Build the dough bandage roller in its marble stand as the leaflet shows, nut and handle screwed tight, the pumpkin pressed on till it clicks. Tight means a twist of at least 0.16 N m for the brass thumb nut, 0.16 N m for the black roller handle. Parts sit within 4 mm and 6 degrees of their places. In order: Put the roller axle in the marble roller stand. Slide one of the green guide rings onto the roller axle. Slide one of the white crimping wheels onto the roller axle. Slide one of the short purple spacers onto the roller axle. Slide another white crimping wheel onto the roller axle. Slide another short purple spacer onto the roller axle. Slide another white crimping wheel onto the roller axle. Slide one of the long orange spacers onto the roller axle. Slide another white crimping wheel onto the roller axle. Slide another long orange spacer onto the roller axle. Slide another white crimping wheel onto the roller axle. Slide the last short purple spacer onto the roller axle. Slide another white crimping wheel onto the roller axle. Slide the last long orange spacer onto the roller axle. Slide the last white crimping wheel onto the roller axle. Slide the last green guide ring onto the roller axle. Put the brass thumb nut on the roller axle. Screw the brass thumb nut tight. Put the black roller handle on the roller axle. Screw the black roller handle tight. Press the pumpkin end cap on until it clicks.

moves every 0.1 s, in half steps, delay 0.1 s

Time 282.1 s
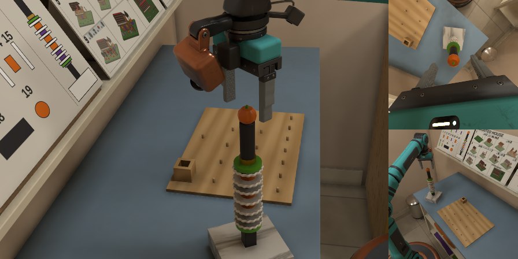C532 R514598430500600500558500418080

R575448551
R575466551
R567476544
R551482535
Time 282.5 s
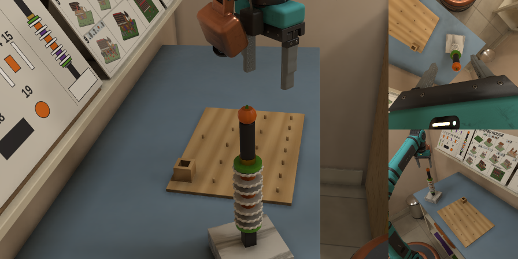C532 R524589437500600500558500419080

R537488528500500500500
R523492515
hold
hold
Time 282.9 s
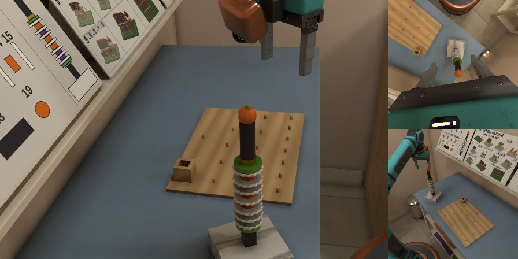C532 R531587443500600500558500418080

hold
hold
hold
hold
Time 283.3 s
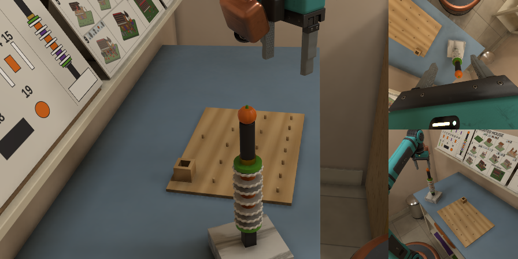C532 R532586443500600500558500419080

hold
hold
hold
hold
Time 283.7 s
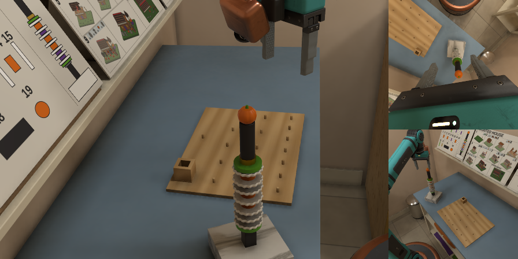C532 R532586443500600500558500419080

done
